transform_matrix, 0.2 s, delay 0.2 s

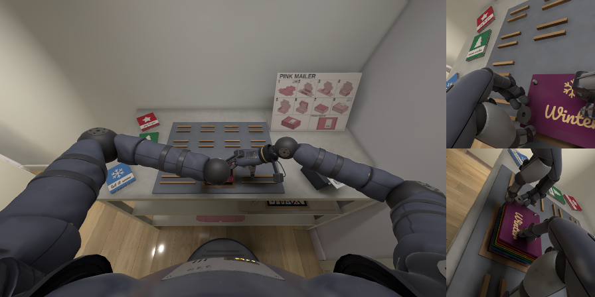R 430 -70 61, 3 15 -99, 17 97 15, 96, tips 16 -9 124, 24 102 126, 6 102 125, -10 40 66, -21 39 59. L 412 68 69, 0 0 -100, -78 -62 0, 31, tips 15 -23 124, 24 -70 126, 6 -70 126, -10 -40 66, -21 -39 60. Base. Head 0 52. Camera 125 -1 615, 61 0 -79, 0 -100 0
right matrix: -0.985 0.172 0.029 0.430 0.175 0.973 0.150 -0.070 -0.002 0.153 -0.988 0.061; gripper: 0.096; thumb: 0.016 -0.009 0.124; index: 0.024 0.102 0.126; middle: 0.006 0.102 0.125; ring: -0.010 0.040 0.066; little: -0.021 0.039 0.059
left matrix: 0.620 -0.785 0.003 0.412 -0.785 -0.620 -0.001 0.068 0.003 -0.001 -1.000 0.069; gripper: 0.031; thumb: 0.015 -0.023 0.124; index: 0.024 -0.070 0.126; middle: 0.006 -0.070 0.126; ring: -0.010 -0.040 0.066; little: -0.021 -0.039 0.060
base: 0.000 0.000 0.000
head: -0.001 0.909

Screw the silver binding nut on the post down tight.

right matrix: -0.984 0.176 0.023 0.430 0.177 0.975 0.137 -0.072 0.001 0.139 -0.990 0.058; gripper: 0.093; middle: 0.006 0.097 0.126
left matrix: 0.619 -0.785 0.001 0.413 -0.785 -0.619 0.000 0.068 0.001 -0.001 -1.000 0.069; gripper: 0.029; thumb: 0.015 -0.028 0.124; index: 0.024 -0.067 0.126; middle: 0.006 -0.068 0.126
head: -0.001 0.907
